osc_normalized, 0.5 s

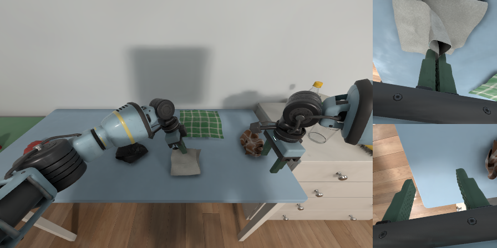R 473 -278 942, 0 -1 -100, 100 1 0, 58. L 574 10 874, -11 -36 -92, 99 -4 -11, 2. Base. Head 0 40. Camera 191 0 1339, 77 0 -64, 0 -100 0

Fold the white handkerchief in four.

[0.000, 0.000, 0.000, 0.000, 0.000, 0.000, -0.06, 0.105, 0.008, -0.221, -0.003, 0.081, -0.001, 1.00, 0.000, 0.000, 0.000, 0.000, 0.000]
